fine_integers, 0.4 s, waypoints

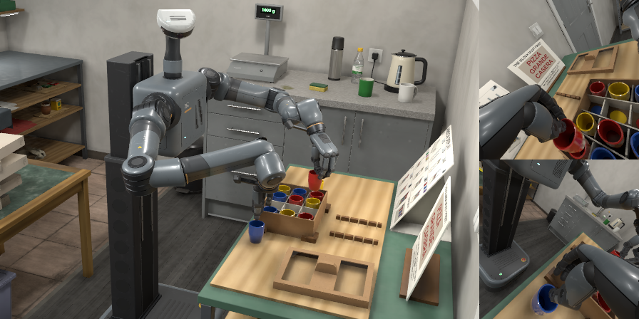R 447 -260 101, -7 2 -100, -25 97 4, 24, tips 16 26 123, 25 67 125, 6 67 124, -13 40 66. L 594 -22 157, 0 -7 -100, -80 60 -4, 0, tips 17 -41 123, 24 -53 124, 6 -51 124, -14 -42 56. Base. Camera 825 -1721 878, -27 89 -37, 95 31 5
44711,-25957,10067,3813,-30466,-446,2413,1650,2638,12309,2536,6721,12451,560,6680,12416,-1311,4022,6648,59363,-2232,15650,13955,-27770,930,0,1652,-4060,12251,2407,-5344,12410,560,-5129,12402,-1352,-4240,5649,0,0,0

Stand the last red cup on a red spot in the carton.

44715,-25958,10059,3809,-30471,-442,2457,1661,2648,12311,2545,6713,12453,560,6687,12413,-1315,4021,6659,48746,-12434,14170,15195,-27087,966,0,2041,-6517,11072,2306,-4033,11810,560,-3930,11707,-1329,-4167,5675,1,-1,2
